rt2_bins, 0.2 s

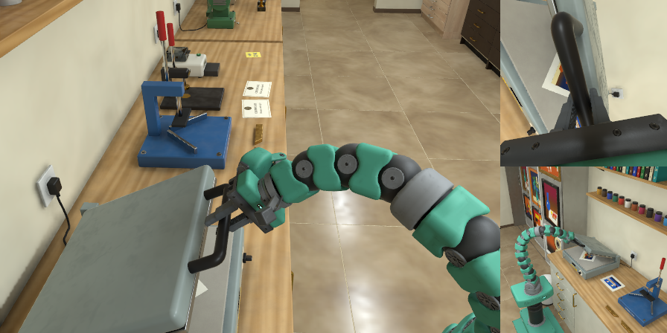R 118 444 305, 1 78 -62, 0 62 78, 22. Camera -496 352 863, 82 4 -57, 5 -100 0

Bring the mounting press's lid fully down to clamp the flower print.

0 128 113 95 119 127 128 227
